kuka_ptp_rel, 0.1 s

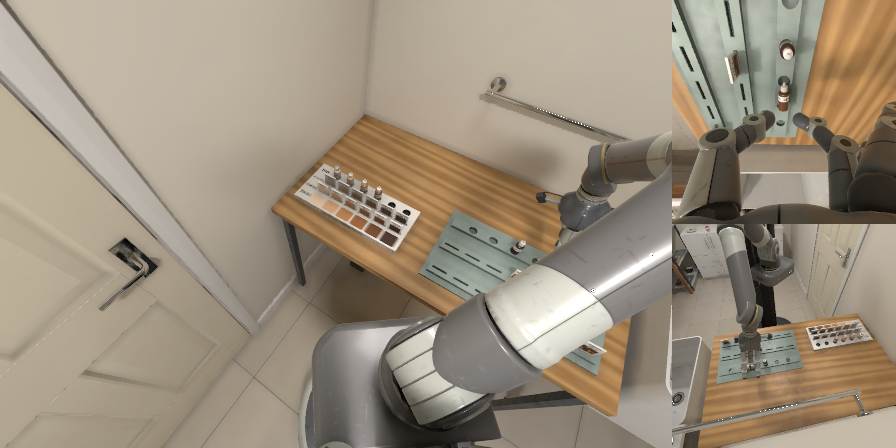R joints 71 43 24 96 -54 53 0, 380 -517 166, -10 -19 -98, 78 -62 4, 23, tips 0 -24 176, 30 124 157, 0 22 178, -30 121 160. Torso joints 797. Base. Camera 9 150 893, 55 -5 -84, -9 -100 0

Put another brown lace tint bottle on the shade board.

PTP_REL {A1 -4.95, A2 2.25, A3 -3.83, A4 -0.11, A5 -5.73, A6 0.26, A7 6.35}
GRIP(23.1)
SET_torso({t1 0.9})
